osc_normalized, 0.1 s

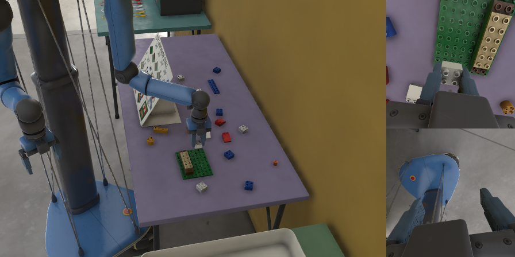R 227 -233 993, 0 0 -100, 0 -100 0, 94. L 357 360 833, 1 0 -100, -46 -89 0, 31. Base. Camera 1242 -515 1969, -55 53 -65, 66 75 4

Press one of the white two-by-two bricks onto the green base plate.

[0.000, 0.000, 0.000, 0.000, 0.000, 0.000, -1.00, 0.000, 0.000, 0.000, 0.000, 0.000, 0.000, 1.00, 0.003, 0.005, 0.000]
